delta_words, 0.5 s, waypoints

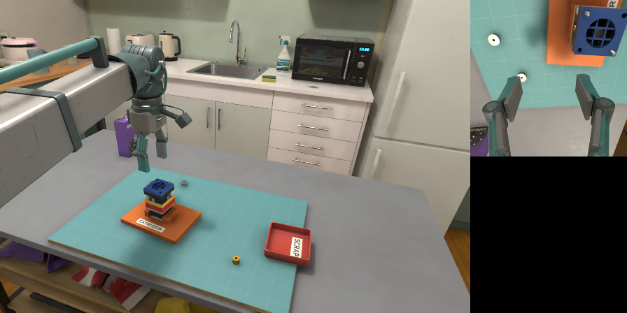R -184 341 610, 0 100 0, -34 0 -94, 62. Camera 1271, 2 47 88, 100 -4 0

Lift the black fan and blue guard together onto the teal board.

R right 27 up 4 near 69 cw 5
